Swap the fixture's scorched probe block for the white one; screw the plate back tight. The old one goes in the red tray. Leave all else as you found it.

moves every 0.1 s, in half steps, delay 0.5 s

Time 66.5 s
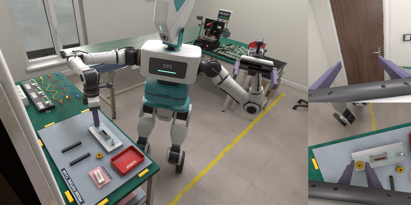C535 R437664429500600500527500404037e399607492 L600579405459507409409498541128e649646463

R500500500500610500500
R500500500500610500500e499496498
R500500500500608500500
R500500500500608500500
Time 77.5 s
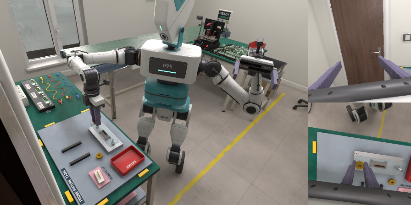C535 R437664429500600500575500434027e399607492 L600579405459507409409498541128e649646463

hold
hold
hold
R498482497500502500500
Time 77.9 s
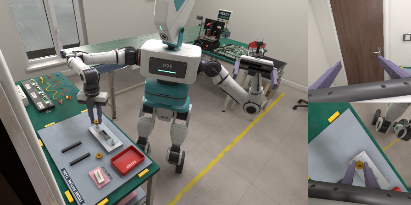C535 R437664429500600500600500497027e399608492 L600579405459507409409498541128e649646462

R490468493500514500500
R466478475500550500500
R443500458500584500500e504494492
R434524452500594500500e506500491
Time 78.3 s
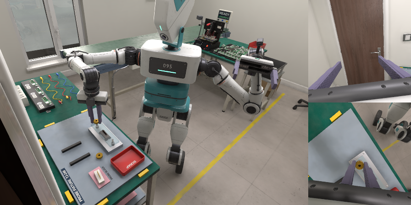C535 R437663429500600500600500498027e399608492 L600579405459507409409498541128e649646463

R440542458498586501500e503510490
R462560473498556501500e502518496
R483566488498522501500
R496556498498506501500
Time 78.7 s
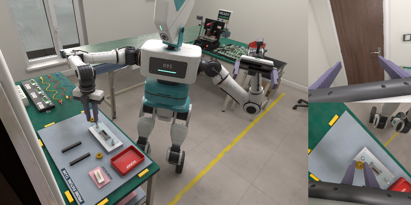C535 R432659425500600500596500472027e399606491 L600579405459507409409498541128e649646463

R500536500
R500518500
hold
hold
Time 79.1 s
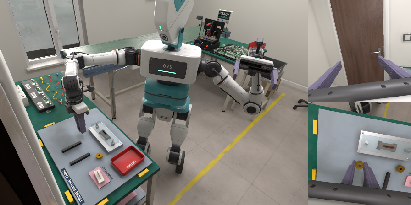C535 R421669418500600501569500427027e400608489 L600579405459507409409498541128e649646462

hold
R501500502500500500537
hold
R500500500
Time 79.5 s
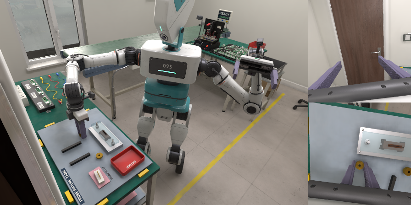C535 R421676417500600500568500426027e400611489 L600579405459507409409498541128e649646462

hold
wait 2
R500488500
R500468500
R503444500500502500500
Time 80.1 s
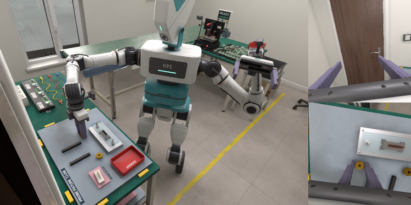C535 R421676418500600500568500426046e400611490 L600579405459507409409498541128e649646462

R507420500500510500500
R523420497500534500500
R545442496502570499500
R562470496502596499500
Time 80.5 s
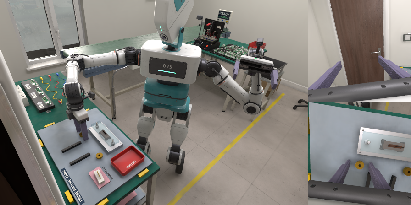C535 R421675418500600500568500426064e400611490 L600579405459507409409498541128e649646462

R566490495500604500500e515488471
R566500495500606500500
R568504494502608499500
R564504494502602499500
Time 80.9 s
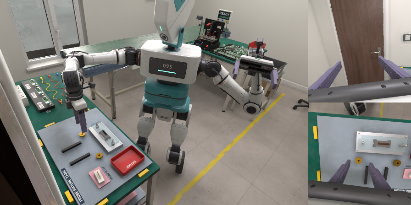C535 R423660417500600499558499418064e400606488 L600579405459507409409498541128e649646462

R555504496500588500500
R538502497499562498500
R516502498499528498500
hold
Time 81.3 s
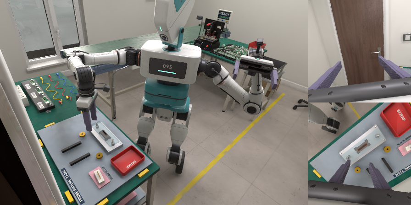C535 R438656416499600500485500401064e404604481 L600579405459507409409498541128e649646462

R500500500500500500500
hold
hold
R500512500
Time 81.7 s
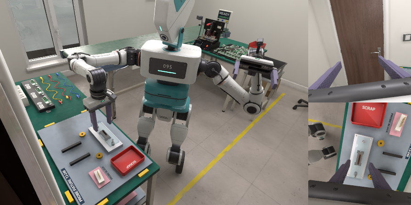C535 R449657415500600500429500430064e407604475 L600579405459507409409498541128e649646462

R500526500
R500540500
R500546500
R500542500
R500530500
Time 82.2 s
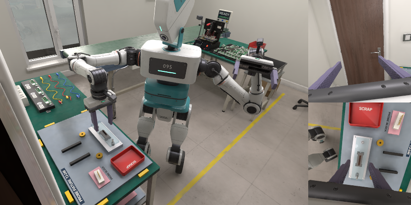C535 R450657415500600500427500432064e407604475 L600579405459507409409498541128e649646462

R500516500
hold
hold
hold
